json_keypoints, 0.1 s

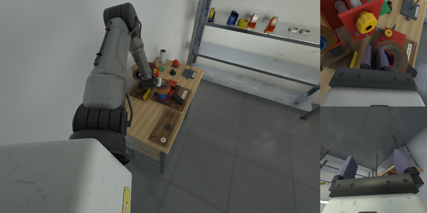R 596 -165 423, 7 9 -99, -98 -16 -8, 94. L 189 749 146, 26 70 -67, 94 -34 0, 16. Base. Head 86 54. Camera 165 72 788, 4 58 -81, 100 -7 0
{"right": {"points": [588.2, -176.4, 541.8, 652.3, -155.9, 427.3, 540.1, -174.2, 418.0]}, "left": {"points": [158.2, 665.3, 226.2, 206.1, 742.9, 146.2, 172.0, 755.3, 146.0]}, "base": [0.0, 0.0, 0.000], "head": [1.500, 0.949]}

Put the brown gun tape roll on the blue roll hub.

{"right": {"points": [588.4, -176.3, 541.9, 652.4, -155.7, 427.3, 540.3, -174.1, 418.0]}, "left": {"points": [157.9, 664.6, 213.7, 198.6, 745.0, 133.8, 179.4, 752.0, 133.7]}}
